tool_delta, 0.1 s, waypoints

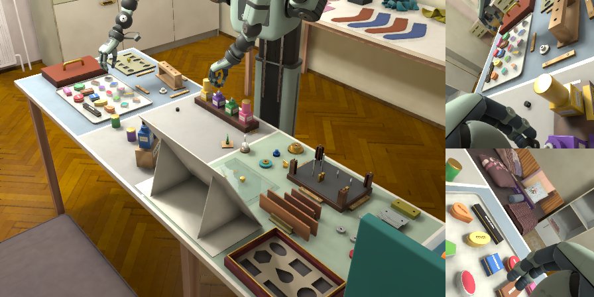R -471 826 1847, -7 100 -6, -63 -9 -77, 24, tips 12 21 105, 20 57 106, 5 58 106, -8 34 55. L -13 819 1676, -1 100 -1, 99 1 -12, 8, tips 12 -28 105, 20 -48 106, 5 -49 105, -9 -36 49. Base. Camera 942, 0 56 83, 100 0 0

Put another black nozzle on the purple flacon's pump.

R500499500500500500499t500500500m500500500r500500500 L499500501500501500492t501493498i499505498m501501500r500500500 B500500500
